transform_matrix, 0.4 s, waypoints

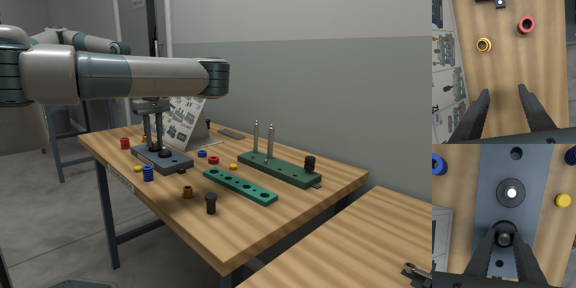R 472 36 60, 0 0 -100, -100 -6 0, 33. L 472 329 133, 0 0 -100, -100 -6 0, 52. Base. Camera 81 -902 399, 55 76 -33, 81 -59 0
right matrix: 0.057 -0.998 -0.001 0.472 -0.998 -0.057 -0.003 0.036 0.003 0.001 -1.000 0.060; gripper: 0.033
left matrix: 0.060 -0.998 0.000 0.472 -0.998 -0.060 0.003 0.329 -0.003 0.000 -1.000 0.133; gripper: 0.052
base: 0.000 0.000 0.000

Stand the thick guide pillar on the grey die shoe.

right matrix: 0.057 -0.998 -0.001 0.479 -0.998 -0.057 -0.003 0.029 0.003 0.001 -1.000 0.095
left matrix: 0.059 -0.998 -0.001 0.472 -0.998 -0.059 0.004 0.329 -0.004 0.001 -1.000 0.133
